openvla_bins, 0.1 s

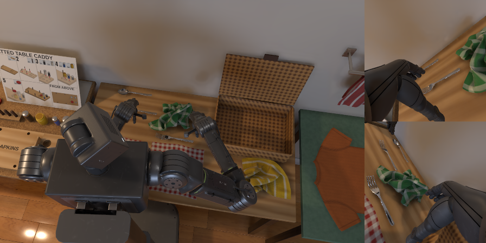R 55 21 1388, 0 46 89, -25 -86 44, 81, tips 13 -10 103, 18 89 104, 3 90 105, -11 90 102, -24 88 86. L -225 -43 1452, -1 46 89, -3 89 -46, 81, tips 13 10 103, 18 -89 104, 3 -90 105, -11 -90 102, -24 -88 86. Base. Camera 1420, 1 -45 -89

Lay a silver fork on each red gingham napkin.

122 128 128 128 126 124 255 128 128 128 128 128 128 128 128 128 128 128 128 128 128 128 128 128 128 128 128 128 255 128 128 128 128 128 128 128 128 128 128 128 128 128 128 128 130 126 125
